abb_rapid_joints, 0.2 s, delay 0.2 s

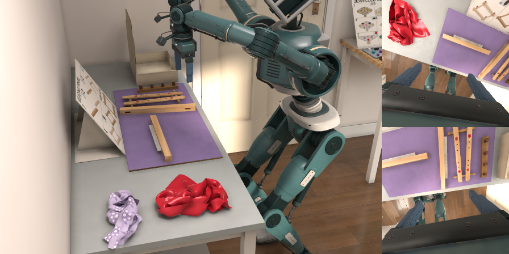R joints -15 128 27 111 -53 83 -143, 380 -315 295, 1 2 -100, -7 -100 -2, 110. L joints 123 15 -101 73 -59 98 -123, 483 51 343, 0 0 -100, 0 -100 0, 110. Torso joints 322. Base. Camera 958 1475 971, -29 -82 -49, -94 34 -2
T_ROB_R: MoveAbsJ [-14.6,127.9,26.5,111.2,-52.7,82.5,-143.4], vmax, fine, tool0;
T_ROB_R: g_MoveTo 110.0;
T_ROB_L: MoveAbsJ [123.4,14.9,-101.3,72.9,-58.6,97.5,-123.1], vmax, fine, tool0;
T_ROB_L: g_MoveTo 110.0;
Set_torso [322.2];
Set_base [0.0,0.0,0.0];

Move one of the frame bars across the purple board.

T_ROB_R: MoveAbsJ [-5.3,121.5,15.5,109.0,-55.2,83.4,-142.5], vmax, fine, tool0;
T_ROB_L: MoveAbsJ [123.4,14.8,-101.3,72.9,-58.6,97.6,-123.1], vmax, fine, tool0;
